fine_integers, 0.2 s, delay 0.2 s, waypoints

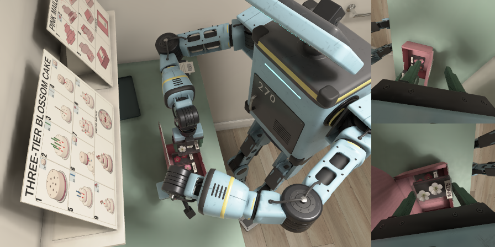R 373 -120 112, -1 0 -100, -95 30 1, 89. L 531 69 233, -7 -24 -97, 96 -27 -1, 60. Base. Camera 687 412 1184, -28 -49 -83, -87 50 0
37303,-12011,11242,18536,-25267,-171,8942,53108,6875,23305,23706,17964,-3130,6025,0,0,0

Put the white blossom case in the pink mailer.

39316,-6849,11250,18719,-25234,-13,8602,53094,6879,23225,23555,18042,-3118,6025,-2,8,-3
